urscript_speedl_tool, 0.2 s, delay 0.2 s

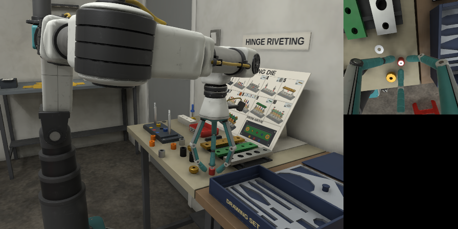R 114 331 642, 0 100 0, -20 0 -98, 30, tips 0 -21 200, 18 11 200, -19 11 199. Base. Camera 356, 0 27 96, 100 0 0

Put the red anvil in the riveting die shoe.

speedl(in_tool([0.000, 0.000, 0.002, 0.00, 0.00, 0.00]), a=5)
rq_move(213)
set_thumb([0.000, 0.010, 0.000])
set_index([-0.010, -0.004, 0.000])
set_middle([0.008, -0.001, 0.000])
set_base([0.000, 0.000, 0.00])
